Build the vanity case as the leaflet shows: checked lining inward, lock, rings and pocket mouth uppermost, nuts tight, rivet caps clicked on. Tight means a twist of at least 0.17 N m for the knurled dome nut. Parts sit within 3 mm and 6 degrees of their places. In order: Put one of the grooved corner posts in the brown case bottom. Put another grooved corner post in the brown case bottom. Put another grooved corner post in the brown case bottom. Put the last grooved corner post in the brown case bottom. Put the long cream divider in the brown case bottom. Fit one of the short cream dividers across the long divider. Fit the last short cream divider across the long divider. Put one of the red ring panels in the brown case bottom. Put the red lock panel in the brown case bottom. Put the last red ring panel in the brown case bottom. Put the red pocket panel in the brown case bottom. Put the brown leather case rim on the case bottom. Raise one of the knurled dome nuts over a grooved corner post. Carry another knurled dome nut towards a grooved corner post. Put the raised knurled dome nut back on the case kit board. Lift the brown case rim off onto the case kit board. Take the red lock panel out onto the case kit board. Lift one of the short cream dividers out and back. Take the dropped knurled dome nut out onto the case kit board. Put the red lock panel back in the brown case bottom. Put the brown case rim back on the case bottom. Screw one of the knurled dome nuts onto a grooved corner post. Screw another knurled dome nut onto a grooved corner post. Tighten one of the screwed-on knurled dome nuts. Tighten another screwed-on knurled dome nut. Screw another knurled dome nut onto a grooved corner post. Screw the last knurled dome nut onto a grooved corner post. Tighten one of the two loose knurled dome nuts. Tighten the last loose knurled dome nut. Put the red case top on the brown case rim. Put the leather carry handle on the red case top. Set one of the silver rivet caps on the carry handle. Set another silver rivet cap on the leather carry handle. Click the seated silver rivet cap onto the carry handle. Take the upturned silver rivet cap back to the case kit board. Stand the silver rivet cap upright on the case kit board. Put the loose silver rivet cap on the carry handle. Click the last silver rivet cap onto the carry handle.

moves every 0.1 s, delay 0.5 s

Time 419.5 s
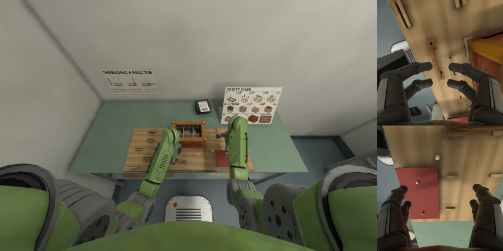C556 R559692338501600500500500600126t519427647i518573647m482573647r482427647e547641262 L473697323500600499525501597028t518522631i518479631m482478630r482522631e448643251 E500556

R503502495
hold
hold
hold
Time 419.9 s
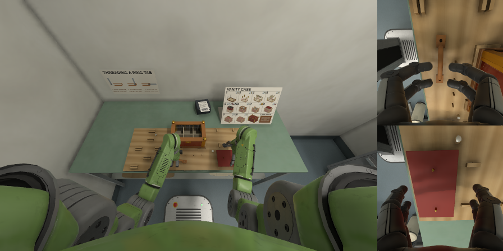C556 R568698326500600501500499600126t519427647i518573647m482573647r482427647e546643252 L474701321500600500505500600028t518522631i518479631m482478630r482522631e447644249 E500556

hold
R500499499500499500500
L499500499
hold
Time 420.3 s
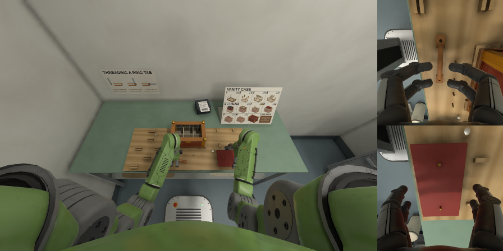C556 R570699324500600500500500600126t519427647i518573647m482573647r482427647e546644251 L474701321500600500505500600028t518522631i518479631m482478630r482522631e447644248 E500556

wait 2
R498506499500501500500
R497513499
R498516499
R499516499
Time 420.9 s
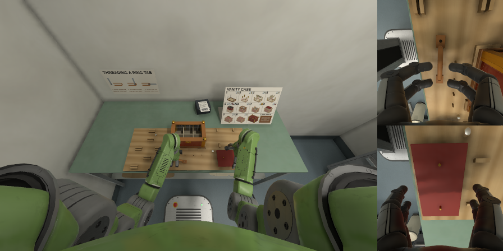C556 R570699324500600500499500600126t519427647i518573647m482573647r482427647e546643251 L474701321500600500505500600028t518522631i518479631m482478630r482522631e447644248 E500556

R499513499
R500509499
hold
hold
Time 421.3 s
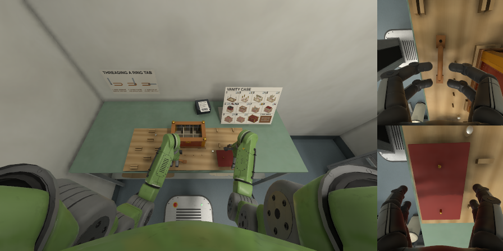C556 R569704324500600500500500600126t519427647i518573647m482573647r482427647e546644251 L474701321500600500505500600028t518522631i518479631m482478630r482522631e447644248 E500556

hold
Rt500506500i500495500m500495500r500506500
R499500499t500511500i500489500m500489500r500511500
Rt500511500i500489500m500489500r500512500
